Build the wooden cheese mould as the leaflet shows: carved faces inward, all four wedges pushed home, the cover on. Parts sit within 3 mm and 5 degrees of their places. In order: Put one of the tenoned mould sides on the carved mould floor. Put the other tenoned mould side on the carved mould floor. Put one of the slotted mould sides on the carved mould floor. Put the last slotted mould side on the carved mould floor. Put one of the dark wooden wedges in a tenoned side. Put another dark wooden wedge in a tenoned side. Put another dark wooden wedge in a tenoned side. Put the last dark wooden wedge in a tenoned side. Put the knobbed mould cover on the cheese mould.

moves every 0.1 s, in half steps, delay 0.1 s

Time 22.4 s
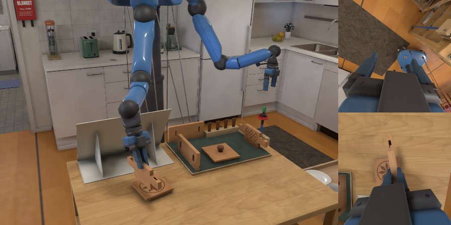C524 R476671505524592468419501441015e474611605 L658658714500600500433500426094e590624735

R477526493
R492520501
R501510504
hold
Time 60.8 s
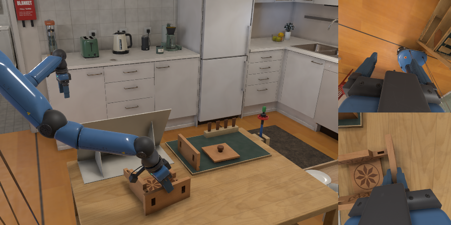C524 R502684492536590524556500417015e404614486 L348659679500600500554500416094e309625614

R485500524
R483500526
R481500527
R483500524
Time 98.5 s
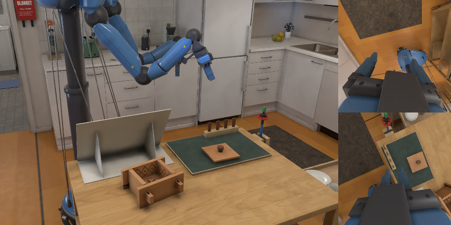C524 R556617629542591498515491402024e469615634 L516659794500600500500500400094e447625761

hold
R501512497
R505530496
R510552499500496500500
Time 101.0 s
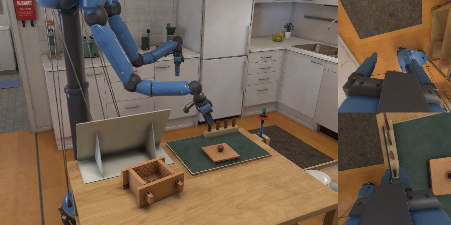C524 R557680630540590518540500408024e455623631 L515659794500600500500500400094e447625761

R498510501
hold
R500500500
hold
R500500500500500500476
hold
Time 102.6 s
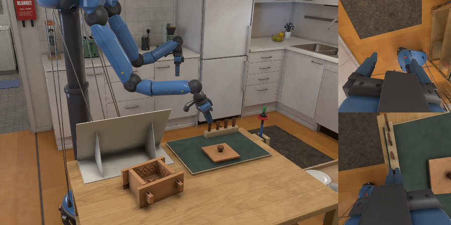C524 R557676630540590518540500408005e455623631 L515659794500600500500500400094e447625761

R487428460500510500500
R476432432500518500500
R467442410501522502500
R460454395499526503500
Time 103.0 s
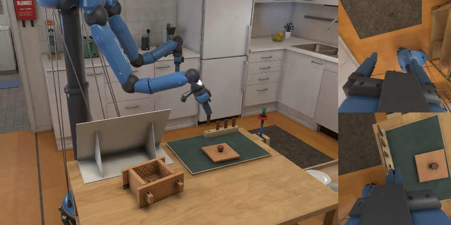C524 R553660619542590513530500405005e453624629 L515659794500600500500500400094e447625761

R456462388499528503500
R451468387499528503500
R449472388496530501500
R448476391496532501500
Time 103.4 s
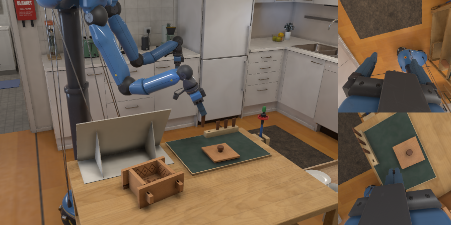C524 R543652594543590504510499400005e449625622 L515659794500600500500500400094e447625761

R446478391499532503500
R444480392501534502500
R444482392501534502500
R442488391501534502500
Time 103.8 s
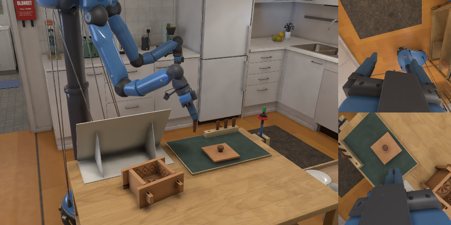C524 R531647570541591493484499401005e446625616 L515659794500600500500500400094e447625761

R440494391499536503500
R441500393499536503500
R443506394501534502500
R443512394500534500500
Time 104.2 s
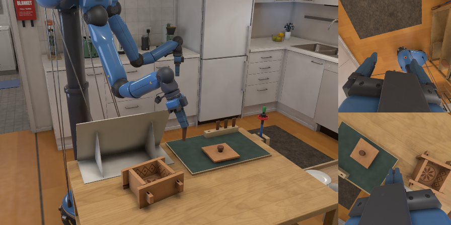C524 R518646546536591483459499409005e444623609 L515659794500600500500500400094e447625761

R443518394500534500500
R442522392501532502500
R441524393501532502500
R439522396500530500500
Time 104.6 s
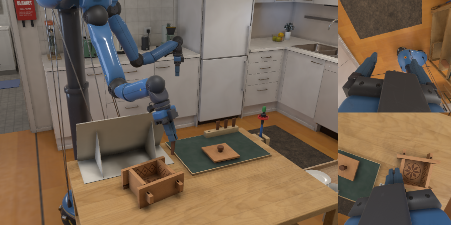C524 R506650522530592475437500422005e442620599 L515659794500600500500500400094e447625761

R440522397500528500500
R440522399500526500500
R445522408500522500500
R454520420500518500500
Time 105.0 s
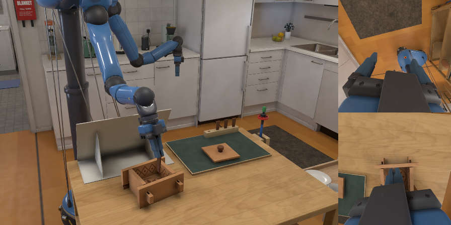C524 R492656499525592471422501437005e441614588 L515659794500600500500500400094e447625761

R463514436500512500500
R474510452498508501500
R485512471
R492512488500502500500
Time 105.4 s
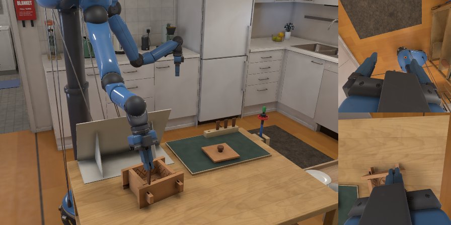C524 R485659486522592469417501444005e440607578 L515658794500600500500500400094e447625761

R497506497
hold
R500500500
hold
R500502500
R501514502
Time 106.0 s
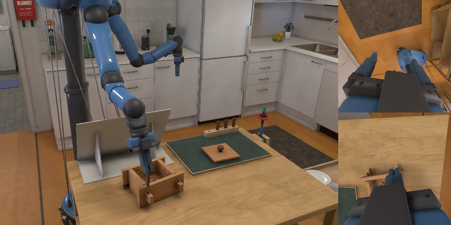C524 R484661485522592469417501445005e439606577 L515659794500600500500500400094e447625761

R503526501
R501530504
R499528503
R499526503
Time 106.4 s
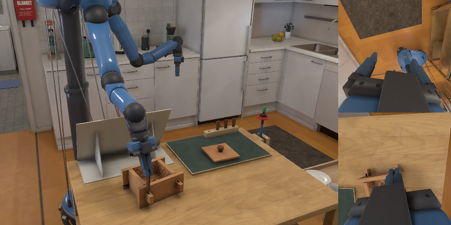C524 R484665485522592469417501445005e440606577 L515659794500600500500500400094e447625761

R498522501
R498524501
R498528501
R500530500
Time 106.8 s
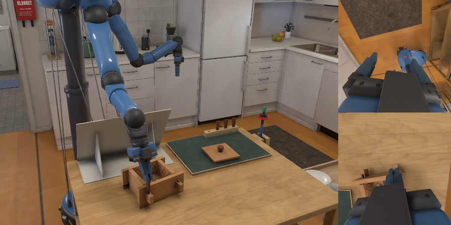C524 R484671486522592469417501445005e440606577 L515659794500600500500500400094e447625761

R500526500
R500514500
hold
hold
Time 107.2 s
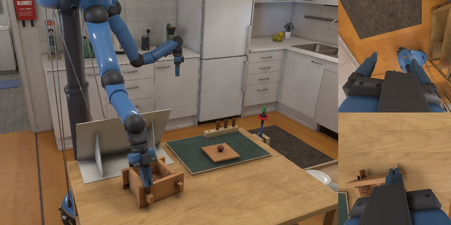C524 R484677486522592469417501445005e440604576 L515659794500600500500500400094e447625761

hold
R500500500500500500511
hold
hold
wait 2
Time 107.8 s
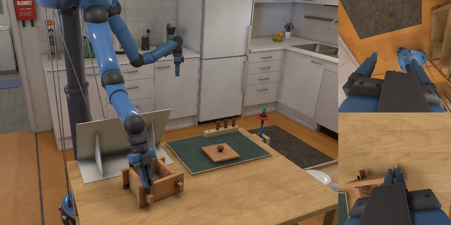C524 R484677486522592469417501445016e440604576 L515659794500600500500500400094e447625761

hold
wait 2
R500482500500500500508
R501466502
R504464505501498502500
